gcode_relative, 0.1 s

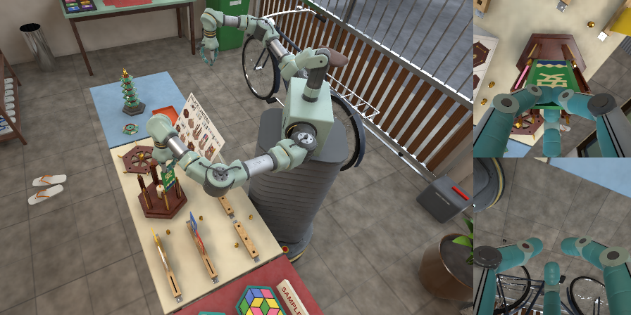R 531 -430 376, 0 0 -100, 44 -90 0, 24, tips 0 -20 147, 17 10 147, -17 10 147. L 561 309 312, 0 0 -100, -13 99 0, 0, tips 0 6 145, 5 -2 145, -9 -6 146. Base. Camera 241 993 1241, 4 -65 -76, -99 -14 7

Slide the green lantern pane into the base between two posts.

T1 G91 G1 X0.0 Y0.0 Z0.0 A0.0 B0.0 C0.0 S24.3
T2 G91 G1 X-0.2 Y-0.1 Z-6.6 A0.0 B-0.2 C0.2 S28.7
